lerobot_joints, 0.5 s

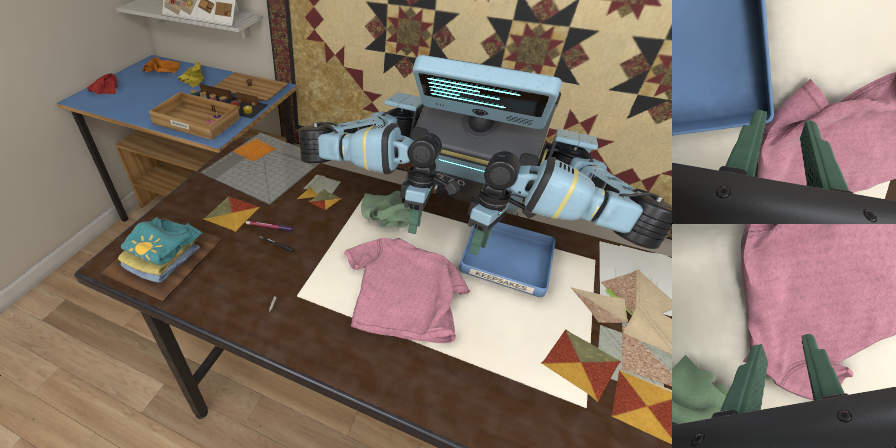R joints 133 28 -76 120 -84 98 -2, 421 -66 115, 22 7 -97, 97 9 23, 33. L joints 139 33 -82 120 -80 97 165, 423 103 117, 19 0 -98, 95 -24 19, 33. Torso joints 348. Base. Camera 1265 152 900, -65 -35 -68, -46 89 -1
{"right_j1.pos": 133.1, "right_j2.pos": 27.7, "right_j3.pos": -76.4, "right_j4.pos": 120.0, "right_j5.pos": -84.3, "right_j6.pos": 98.0, "right_j7.pos": -2.5, "right_grip.pos": 30, "left_j1.pos": 138.5, "left_j2.pos": 32.7, "left_j3.pos": -81.9, "left_j4.pos": 120.3, "left_j5.pos": -79.6, "left_j6.pos": 97.2, "left_j7.pos": 165.1, "left_grip.pos": 30, "t1.pos": 347.8, "forward.pos": 0.0, "left.pos": 0.0, "turn_left.pos": 0.0}

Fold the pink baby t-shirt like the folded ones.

{"right_j1.pos": 133.2, "right_j2.pos": 27.1, "right_j3.pos": -76.7, "right_j4.pos": 118.6, "right_j5.pos": -83.8, "right_j6.pos": 98.2, "right_j7.pos": 5.8, "right_grip.pos": 30, "left_j1.pos": 137.4, "left_j2.pos": 32.0, "left_j3.pos": -82.1, "left_j4.pos": 115.0, "left_j5.pos": -80.6, "left_j6.pos": 98.1, "left_j7.pos": 154.4, "left_grip.pos": 30, "t1.pos": 347.8, "forward.pos": 0.0, "left.pos": 0.0, "turn_left.pos": 0.0}
